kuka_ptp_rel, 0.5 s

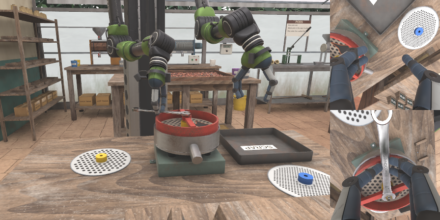R joints -12 3 95 -27 -74 -130, 518 -166 968, -6 5 -100, -81 58 8, 11, tips 0 -13 144, 12 15 146, -12 15 146. L joints -16 33 62 -28 -66 -134, 704 85 1036, 0 0 -100, 91 42 0, 70, tips 0 44 146, 12 -43 146, -12 -43 146. Torso joints 816. Base. Camera 1297 -470 1189, -89 38 -26, 39 92 0

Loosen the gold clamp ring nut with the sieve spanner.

R: PTP_REL {A1 3.85, A2 2.31, A3 -2.68, A4 10.10, A5 7.26, A6 -19.89}
R: GRIP(0.0)
R: SET_index({index_x 0.0, index_y 0.9, index_z 0.8})
L: PTP_REL {A1 -0.02, A2 -0.11, A3 0.23, A4 0.00, A5 -0.10, A6 -0.03}
L: GRIP(70.0)
